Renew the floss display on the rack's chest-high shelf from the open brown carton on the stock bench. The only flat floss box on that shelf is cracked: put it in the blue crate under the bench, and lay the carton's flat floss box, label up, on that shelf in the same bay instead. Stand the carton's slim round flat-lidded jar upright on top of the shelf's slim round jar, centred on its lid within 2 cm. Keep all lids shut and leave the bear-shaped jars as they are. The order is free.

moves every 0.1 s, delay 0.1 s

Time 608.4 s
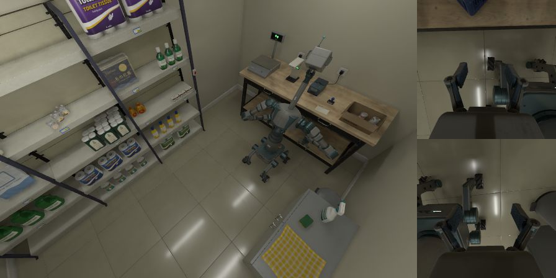C555 R755970534506600505562500422096e773887460 L678970630533590526562500422076e582904609

R500483500e498484499 L500483501e501488495
R500480500e498481499 L500480500e501485495
R499477500e498479499 L499477500e500484495
R499473500501500500500e498477498 L499474500e500483496
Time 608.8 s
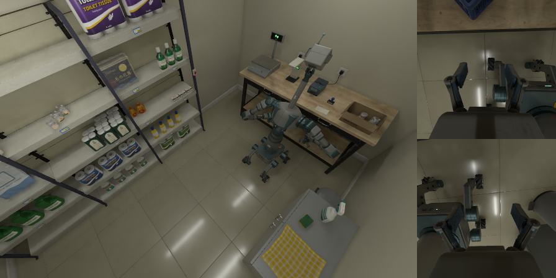C555 R755963534507600505562500422096e772880460 L678963630534590527562500422076e582899607

R499471500e499476498 L500472500500500499500e499483496
R500475500500500500500e499479499 L500475500e500484497
R500479500e498481500 L499479500e501485498
R499480500e498481500 L499480500e501484498
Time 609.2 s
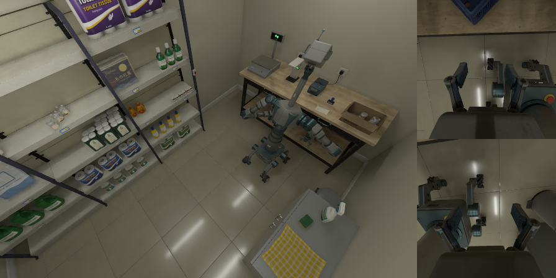C555 R755952534507600506562500422096e771870459 L678952630534590527562500422076e582891605

R499479500e498480500 L499479499e501484498
R499479500e498480500 L500480499e501484498
R499479500e498480500 L500480500e502484498
R500478500e498479500 L499478500e501483498
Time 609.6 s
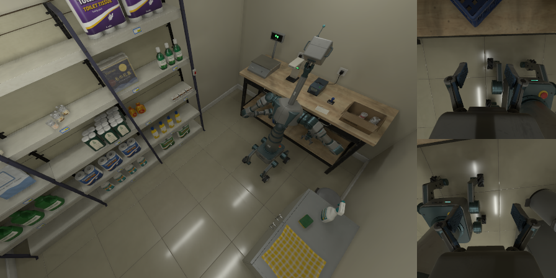C555 R755942534507600505562500422096e770859459 L678943630534590527562500422076e582882603

R500479499e498480500 L498479500e501482498
R499480499e498480500 L499480500e501483498
R499479500e498480500 L499480500e501483499
R499479500e498480500 L499480500e501483499
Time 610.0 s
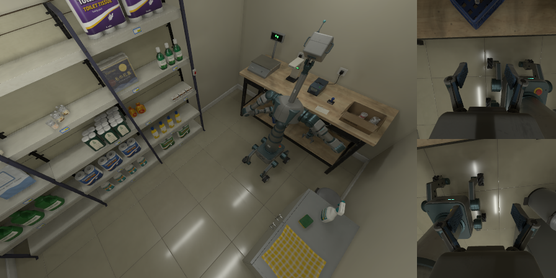C555 R755935534507600505562500422096e770853459 L678935630534590527562500422076e582876603

R499480500e499481500 L499480499e501483498
R499479500e499481500 L499479499e501483498
R499479500e499481500 L499479500e501483499
R499479499e499481500 L499479500e501483499
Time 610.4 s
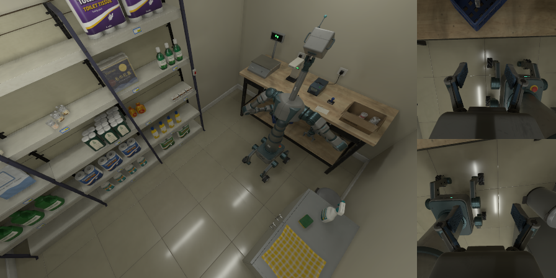C555 R755926534507600505562500422096e769844459 L678927630534590527562500422076e582868602

R499481499e499482500 L499481500e502483499
R499481500e499482501 L499481500500500500500e502483498
R499480500e499481501 L499480500e502482498
R499479500e499480500 L499480500e501482499
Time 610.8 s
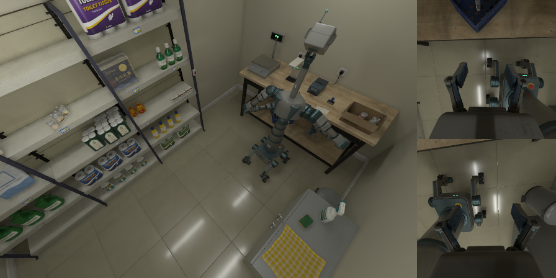C555 R755918534507600505562500422096e769836459 L678919630534590527562500422076e582861601

R499479500e499480500 L499480500e501482499
R499479500e499481500 L499480499e501482499
R499479499e499481500 L499479499e501482499
R499480499e499481500 L499480500e501483498
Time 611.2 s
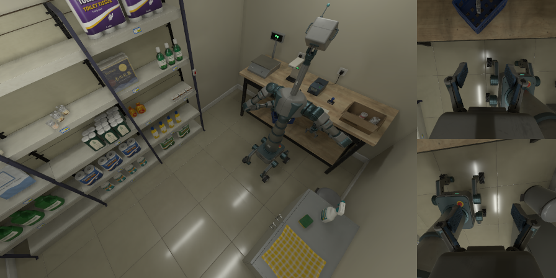C555 R755909534507600505562500422096e768827458 L678910630534590527562500422076e582853601

R499480500e499482501 L499481500499500501500e502483498
R499479500e500480501 L499479500e501481499
R499478500499500501500e500479501 L499478500500500500500e500480498
R499479500e499480501 L499480499e500480498
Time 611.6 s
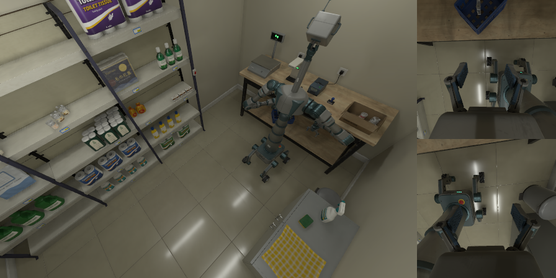C555 R755901534507600505562500422096e768819458 L678902630533591526562500422076e582845600

R499478500500500500500e499480500 L499479499e500480498
R499478499e500479499 L499478500e500480498
R499479499e500480500 L499479500e500480498
R499479500e500480500 L499479499e501480498
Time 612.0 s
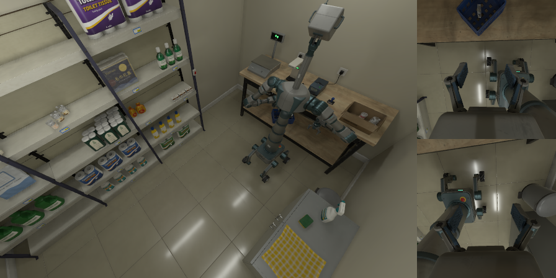C555 R755892534506600505562500422096e768810459 L678893630533590527562500422076e582836599

R499478500e500479500 L499478499e500480497
R499478500e500480500 L498479500e501480497
R499479499e500480500 L498480500e501480498
R499479499e500480500 L499479500e501480498
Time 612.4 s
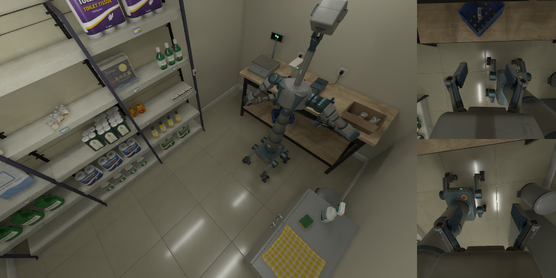C555 R755883534506600505562500422096e768801459 L678884630533590527562500422076e582827598

R499479500e500480500 L499478500e501481497
R499481500e499482501 L499481500e501482497
R499484500e499483501 L499484500e502482497
R499487500e499486501 L499488500e502485497
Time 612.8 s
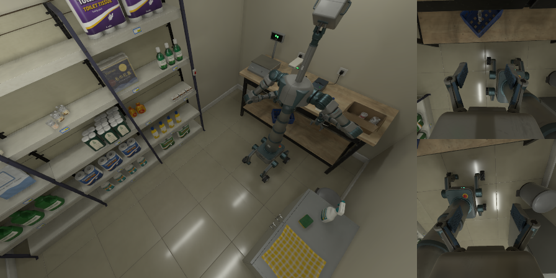C555 R755875534506600505562500422096e768792459 L678876630533590527562500422076e582819597

R499490500e499491501 L499491500e502490497
R499494500e500495500 L499494500e501496497
hold
hold
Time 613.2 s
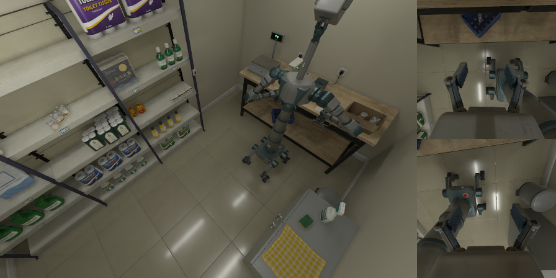C555 R755872534506600505562500422096e767788459 L678872630533590527562500422076e583814595

hold
B500495501
B499484503
B498471505
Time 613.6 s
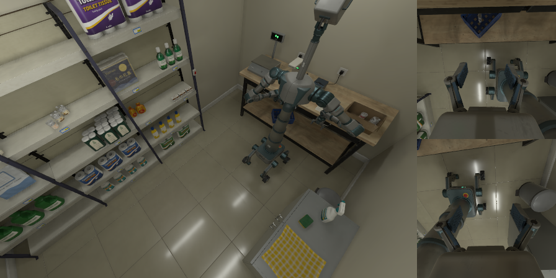C555 R755871533506600504562500422096e768788458 L678872630534590526563500422076e583814595

B498459507
B498449509
B497441511
B497437512
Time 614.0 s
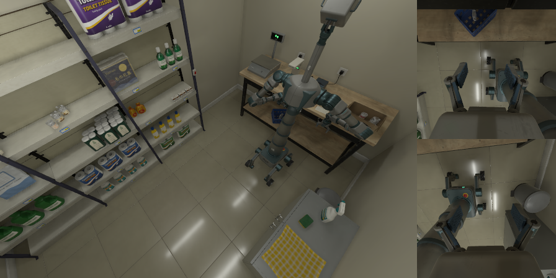C555 R767871520506600504564499423096e779787447 L687872615533590527564499423076e593815579

B497437511
B497440511
B497445511
B497452509
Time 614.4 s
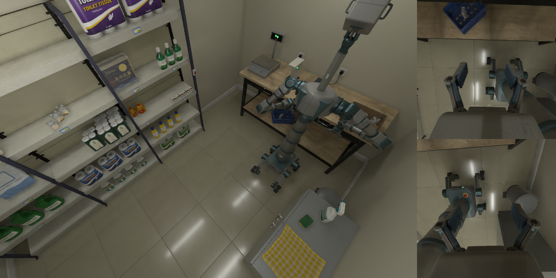C555 R785872500505600505567501425096e799787429 L702872592531590529567500426076e607815555

B498460507
B499472505
B499484503
B499491501
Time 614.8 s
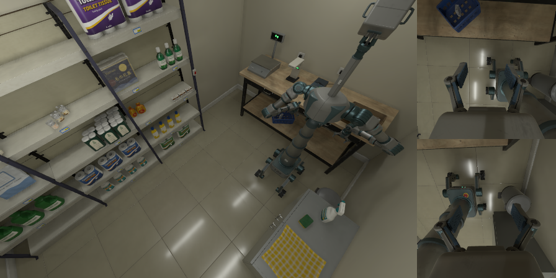C555 R795872490505600506568501427096e812788419 L710872580531590530568501427076e617814540

B499484498
B498470495
B496459493
B496457494
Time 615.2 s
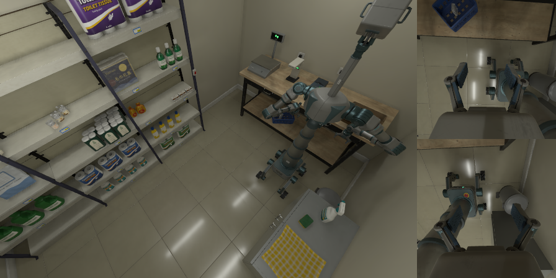C555 R797870486506600504568499426096e816788412 L713873577532590528568499426076e621814535

B497466495
B499483497
hold
hold
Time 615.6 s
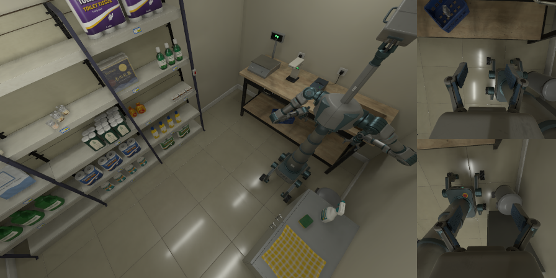C555 R810873469504600506567502425096e824787398 L727871561531590530567502426076e632815523

hold
hold
hold
hold
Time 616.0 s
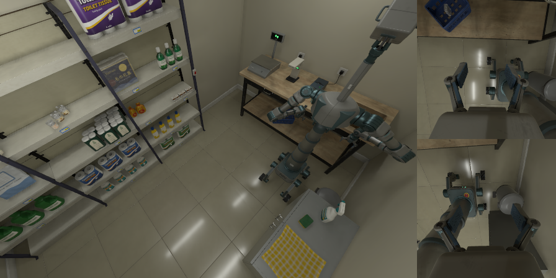C555 R804871476506600505567499426096e823789401 L722873567532590528567499426076e629814526

hold
hold
hold
R504478513501500499500
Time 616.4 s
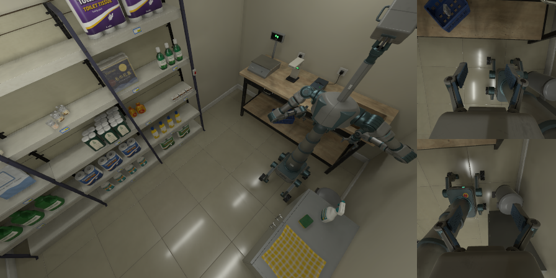C555 R807872473506600505567500425096e823788399 L724872565532590529567500426076e631815525

R506457528502500497500
R508449534503500496500
R508450535503500497500
R508450534502499497500
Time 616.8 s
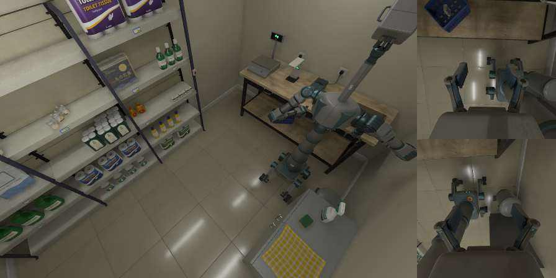C555 R810855484509599509567500425096e827787404 L724872565532590529567500426076e631814525

R510450533502499497500
R513453532502500498500
R516457533502500498496
R520463535501500499500
